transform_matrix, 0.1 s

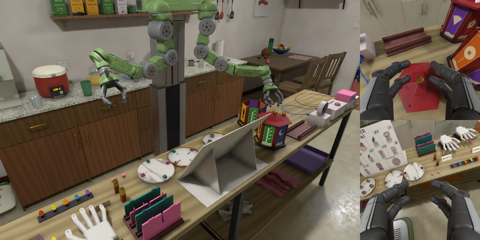R 290 -610 285, 70 -6 -71, -23 -96 -15, 45, tips 18 -30 147, 18 30 147, -18 30 147, -18 -30 147. L 581 364 104, 68 -35 -64, -47 -89 0, 40, tips 18 28 147, 18 -28 147, -18 -28 147, -18 28 147. Base. Camera 1258 -1021 709, -68 57 -46, 64 77 0
right matrix: 0.672 -0.229 0.704 0.290 -0.267 -0.962 -0.057 -0.610 0.690 -0.150 -0.708 0.285; gripper: 0.045; thumb: 0.018 -0.030 0.147; index: 0.018 0.030 0.147; middle: -0.018 0.030 0.147; ring: -0.018 -0.030 0.147
left matrix: 0.569 -0.465 0.678 0.581 -0.301 -0.885 -0.355 0.364 0.766 -0.002 -0.643 0.104; gripper: 0.040; thumb: 0.018 0.028 0.147; index: 0.018 -0.028 0.147; middle: -0.018 -0.028 0.147; ring: -0.018 0.028 0.147
base: 0.000 0.000 0.000

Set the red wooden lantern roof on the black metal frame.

right matrix: 0.672 -0.229 0.704 0.291 -0.267 -0.962 -0.057 -0.609 0.691 -0.150 -0.708 0.285; thumb: 0.018 -0.031 0.147; index: 0.018 0.031 0.147; middle: -0.018 0.031 0.147; ring: -0.018 -0.031 0.147
left matrix: 0.569 -0.465 0.678 0.582 -0.301 -0.885 -0.355 0.363 0.766 -0.002 -0.643 0.102; gripper: 0.039; thumb: 0.018 0.027 0.147; index: 0.018 -0.027 0.147; middle: -0.018 -0.027 0.147; ring: -0.018 0.028 0.146
